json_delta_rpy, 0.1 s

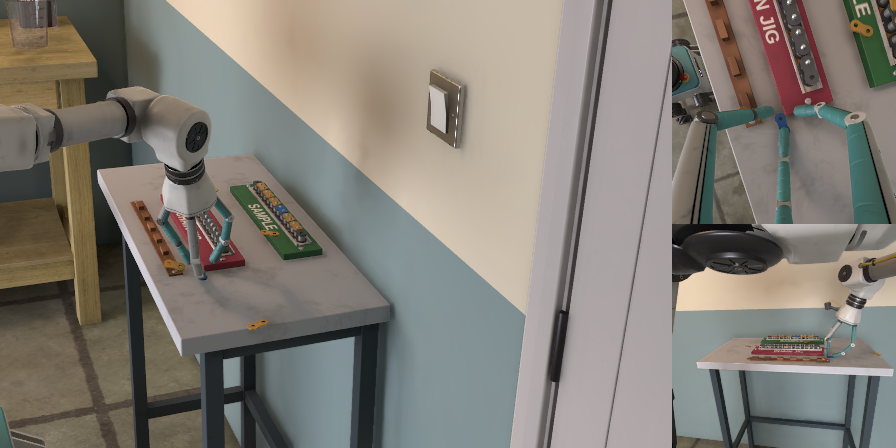R 450 -387 20, 20 32 -93, 66 -75 -12, 29, tips 0 -22 199, 19 11 199, -17 10 199. Base. Camera 13 -1834 756, 39 83 -40, 91 -41 3

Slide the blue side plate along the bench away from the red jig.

{"arm": {"position": {"x": 8.9, "y": -7.9, "z": -0.1}, "grip": 0.19}}
